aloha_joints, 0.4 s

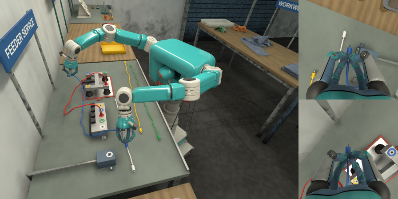R joints 102 55 -99 58 -86 82 49, 631 -418 145, 17 -31 -93, -87 41 -29, 1, tips 0 -4 116, 6 0 117, 0 10 120, -11 0 120. L joints 102 35 -94 53 -92 87 75, 648 248 128, 21 34 -92, 76 53 37, 1, tips 0 5 117, 5 0 116, 0 -9 120, -12 0 122. Torso joints 384. Base. Camera 926 654 782, -54 -55 -63, -75 66 7
[1.788, 0.618, -1.642, 0.934, -1.597, 1.514, 1.301, 0.01, 0.000, 0.005, 0.117, 0.005, 0.000, 0.116, 0.000, -0.009, 0.120, -0.012, 0.000, 0.122, 1.780, 0.962, -1.736, 1.007, -1.508, 1.436, 0.852, 0.00, 0.000, -0.004, 0.116, 0.006, 0.000, 0.117, 0.000, 0.010, 0.120, -0.011, 0.000, 0.120, 0.384, 0.000, 0.000, 0.000]

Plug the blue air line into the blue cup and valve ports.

[1.793, 0.595, -1.516, 0.954, -1.475, 1.479, 1.520, 0.00, 0.000, -0.014, 0.102, -0.024, 0.000, 0.091, 0.000, 0.024, 0.086, 0.025, 0.000, 0.085, 1.746, 1.118, -1.627, 1.008, -1.300, 1.497, 0.764, 0.00, 0.000, 0.014, 0.101, -0.023, 0.000, 0.091, 0.000, -0.024, 0.087, 0.024, 0.000, 0.087, 0.384, 0.000, 0.000, 0.000]
